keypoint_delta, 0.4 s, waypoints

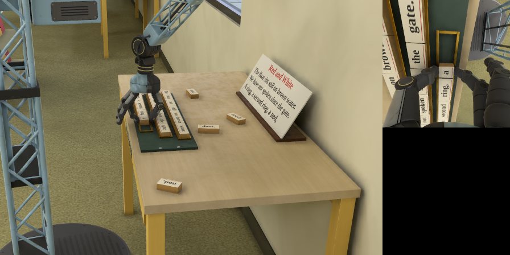R -165 715 1850, -4 100 -3, -98 -4 -19, 31, tips 0 -28 176, 30 96 176, 0 26 178, -30 95 176. Base. Camera 754, 1 38 93, 100 -2 0

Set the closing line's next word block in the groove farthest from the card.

R501502499502500503494500501t500498500i500500500m500503500 B500500501
